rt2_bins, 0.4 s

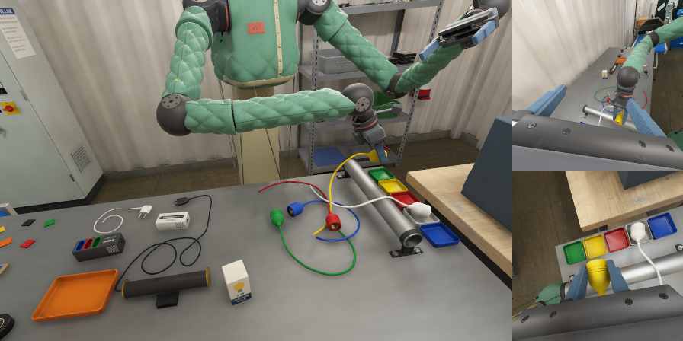R 717 169 153, 12 46 -88, 97 -25 0, 35. L 737 293 447, 32 -89 -33, -91 -19 -38, 110. Camera 1271 -372 571, -81 20 -54, 29 95 -8

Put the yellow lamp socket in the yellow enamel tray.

0 127 149 95 126 129 133 189 128 128 128 128 128 128 0
